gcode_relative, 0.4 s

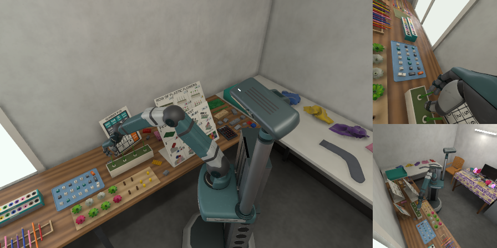R 668 -154 189, -7 2 -100, 96 -27 -8, 25, tips 15 27 125, 24 67 125, 7 67 125. Base. Camera 151 690 1192, 6 -75 -66, -100 -6 -3

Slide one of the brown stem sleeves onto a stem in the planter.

G91 G1 X-60.7 Y35.3 Z-46.8 A-1.1 B-3.1 C1.7 S25.0
